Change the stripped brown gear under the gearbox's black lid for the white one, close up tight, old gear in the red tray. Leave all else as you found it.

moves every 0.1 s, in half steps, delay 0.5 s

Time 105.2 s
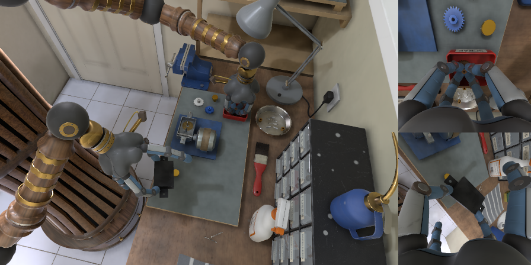C560 R475668313556582488508480402082t500449679i615500677m500551679r385500677e375671262 L548701396500600500445500583009t500514679i515499679m500485679r485498679e462633456

L498480499t500507500i506501500r494501500
L496458501
L491432501
L479418506r499501500
L446440516
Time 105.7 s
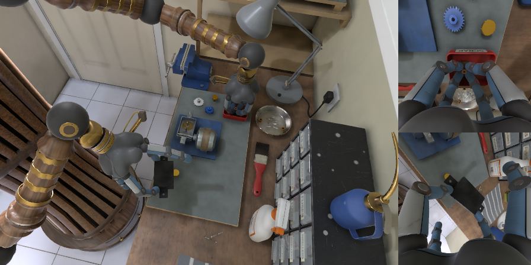C560 R475668313556582488508480402082t500449679i615500677m499551679r385500677e375671262 L548701396500600500445500583015t500516679i517499679m500482679r483498679e462633456

L413470526e441518537
L399490531
L396500533
Rm501481495 L399504530
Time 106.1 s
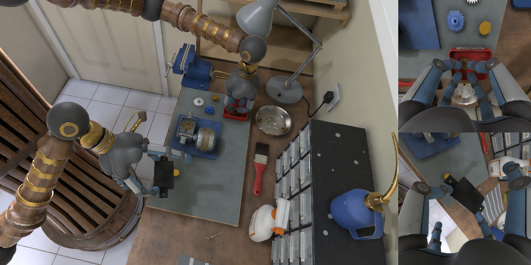C560 R475668313556582488508480402082t500449679i615500677m499551679r385500677e375671262 L547690396500600500445500583026t500523679i523500679m500477679r478499679e463628459

L407506526
L428504518
L451502513
L475502506
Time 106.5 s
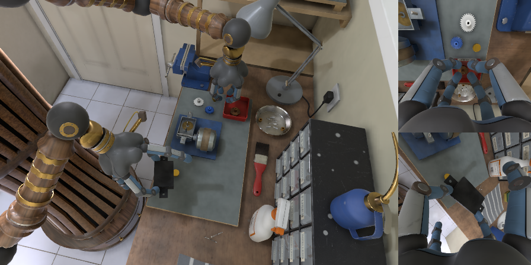C560 R475668314556582488508480402082t500449679i615500677m499551679r385500677e376671262 L528684402501600500445501583026t500523679i523500679m500477679r478500679e446633469

hold
hold
hold
L496510501
